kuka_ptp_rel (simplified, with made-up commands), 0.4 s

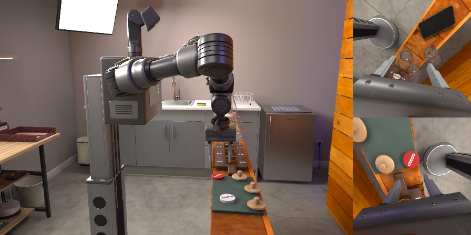R joints 106 31 -117 126 -66 0 92, 425 -215 1068, 0 0 -100, -100 0 0, 59. L joints 128 45 -121 124 -73 20 100, 439 310 1198, 0 0 -100, 91 41 0, 82. Torso joints 881. Base. Camera 399 -1245 1431, -13 97 -19, 99 13 -1

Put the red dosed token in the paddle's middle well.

R: PTP_REL {A1 -1.08, A2 5.40, A3 -1.72, A4 0.79, A5 -0.11, A6 -2.38, A7 -4.85}
L: PTP_REL {A1 -0.04, A2 0.15, A3 -0.09, A4 -0.12, A5 -0.01, A6 -0.04, A7 -0.26}
